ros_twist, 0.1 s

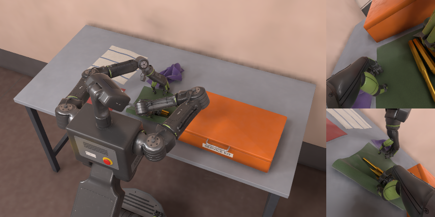R 402 -13 25, 7 1 -100, 100 2 7, 5, tips 17 44 119, 21 63 125, 4 64 124, -12 78 121, -28 64 109. L 591 20 16, -7 3 -100, -34 94 5, 35, tips 15 -21 125, 21 -72 125, 4 -72 125, -12 -72 121, -28 -75 109. Base. Camera -781 -661 1562, 61 29 -74, 41 -91 -2

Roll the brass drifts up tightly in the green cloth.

right_twist: {linear: {x: -0.005, y: 0.000, z: 0.001}, angular: {x: 0.00, y: 0.00, z: 0.00}}
right_gripper: {position: 0.018}
right_thumb: {thumb_x: 0.000, thumb_y: 0.000, thumb_z: 0.000}
right_index: {index_x: 0.000, index_y: 0.000, index_z: 0.000}
right_middle: {middle_x: 0.000, middle_y: 0.000, middle_z: 0.000}
right_ring: {ring_x: 0.000, ring_y: 0.000, ring_z: 0.000}
right_little: {little_x: 0.000, little_y: 0.000, little_z: 0.000}
left_twist: {linear: {x: 0.000, y: 0.000, z: 0.000}, angular: {x: 0.00, y: 0.00, z: 0.00}}
left_gripper: {position: 0.038}
left_thumb: {thumb_x: 0.000, thumb_y: 0.000, thumb_z: 0.000}
left_index: {index_x: 0.000, index_y: 0.000, index_z: 0.000}
left_middle: {middle_x: 0.000, middle_y: 0.000, middle_z: 0.000}
left_ring: {ring_x: 0.000, ring_y: 0.000, ring_z: 0.000}
left_little: {little_x: 0.000, little_y: 0.000, little_z: 0.000}
cmd_vel: {linear: {x: 0.000, y: 0.000}, angular: {z: 0.00}}
